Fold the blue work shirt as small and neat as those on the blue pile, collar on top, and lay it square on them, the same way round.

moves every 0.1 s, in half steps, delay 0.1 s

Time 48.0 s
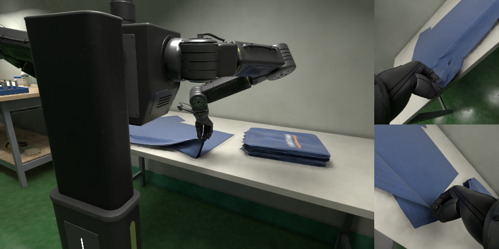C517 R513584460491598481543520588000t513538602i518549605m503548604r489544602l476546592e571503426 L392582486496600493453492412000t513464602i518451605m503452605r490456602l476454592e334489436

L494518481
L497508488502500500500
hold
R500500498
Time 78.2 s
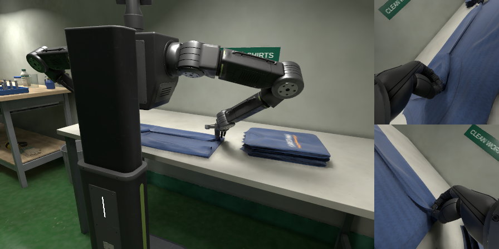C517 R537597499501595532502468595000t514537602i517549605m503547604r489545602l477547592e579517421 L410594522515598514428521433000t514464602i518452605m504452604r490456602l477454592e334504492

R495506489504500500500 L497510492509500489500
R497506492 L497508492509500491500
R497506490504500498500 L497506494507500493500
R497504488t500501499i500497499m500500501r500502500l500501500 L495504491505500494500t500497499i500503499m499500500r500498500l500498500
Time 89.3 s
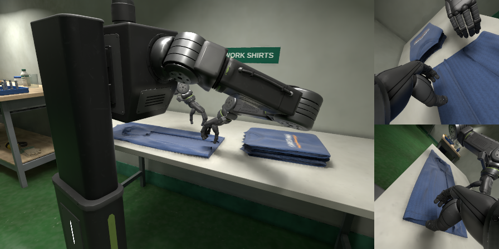C517 R523586463495600505422493563043t512511605i518567605m503567605r489568602l477569591e569532380 L515583513495600501404495527044t512489605i518433605m503432605r490432602l476430592e423542508

R493510487500478500500 L578518485502508500500
R493510489500480500500 L574520483502508500500
R495510489500480500500 L572520485502508500500
R495510491500482500500 L566520482502508500500
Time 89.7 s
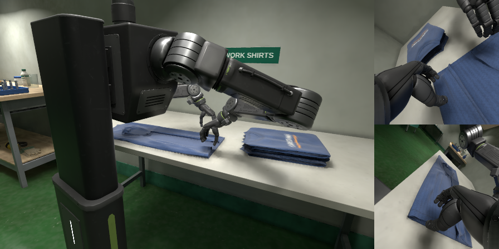C517 R523588462494600504415493553043t512511605i518567605m503567605r489568602l477569591e569532381 L528586511494600501405494532044t512489605i518433605m503432605r490432602l476430592e437542505

R495510491500484500500 L562518484502506500500
R495510491500486500500 L556518483502506500500
R495508493500486500500 L550518485
R495506493500488500500 L539514488502504498500
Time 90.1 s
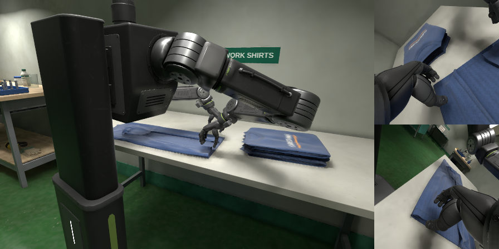C517 R522590460494600504411493545043t512511605i518567605m503567605r489568602l477569591e569533382 L538590509493600502407493535044t512489605i518433605m503432605r490432602l476430592e448541500

L523508492
L509502495
hold
L498498498500500500500
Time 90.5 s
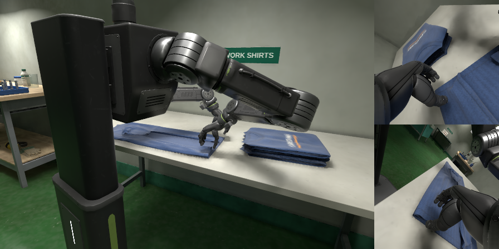C517 R522591460493600503410493542043t512511605i518567605m503567605r489568602l477569591e569533382 L541591508494600503407493536044t512489605i518433605m503432605r490432602l476430592e452540498

hold
hold
L496498500
hold
hold
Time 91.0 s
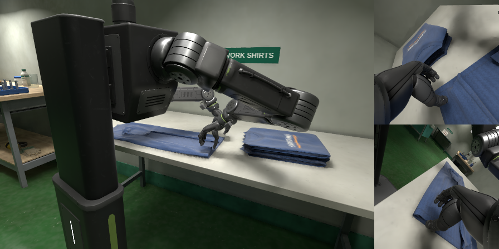C517 R522591460493600503410493542043t512511605i518567605m503567605r489568602l477569591e569533382 L541591508493600503407493536044t512489605i518433605m503432605r490432602l476430592e452540498

hold
R496500502
hold
hold
hold
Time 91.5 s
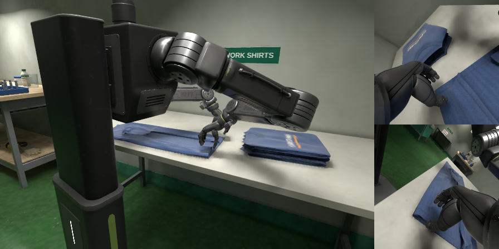C517 R522591460493600503410493542043t512511605i518567605m503567605r489568602l477569591e569533383 L541591508493600503407493536044t512489605i518433605m503432605r490432602l476430592e452540498

R496502500 L500502500
R496506500 L502506500
R494512499 L504512500500502500500
R494516501500498502500 L504516500502502502500
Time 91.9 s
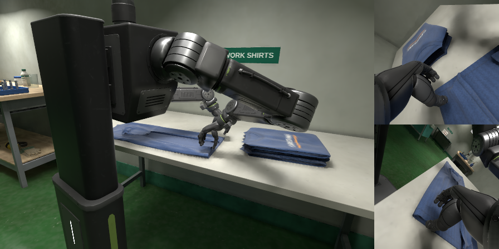C517 R521592460493600503410493542043t512511605i518567605m503567605r489568602l477569591e568534383 L541592508493600503407493536044t512489605i518433605m503432605r490432602l476430592e453540498

R494520501 L504520500
R494524499 L504522500502502502500
R496526500502498500500 L502524500
R496526500 L500526498
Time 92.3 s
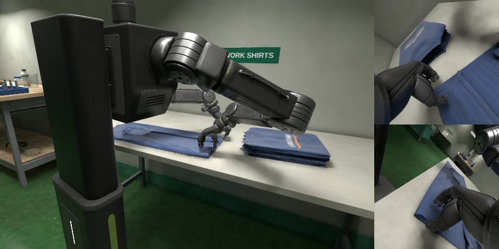C517 R521596461492600503409492541043t512511605i518567605m503567605r489568602l477569591e567536383 L543596508492600503408491537044t512489605i518433605m503432605r490432602l476430592e455540496

R498526500 L498526498
R498526500500500500500 L496526500
R496524500 L498522500
R496520500 L498520500
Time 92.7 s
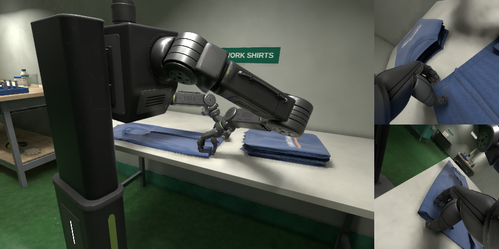C517 R521600461492600504409491541043t512511605i518567605m503567605r489568602l477569591e566538384 L543600508492600503408491537044t512489605i518433605m503432605r490432602l476430592e457541494

R498514498 L498512498
R498506498
Li500499500
Rm500501500
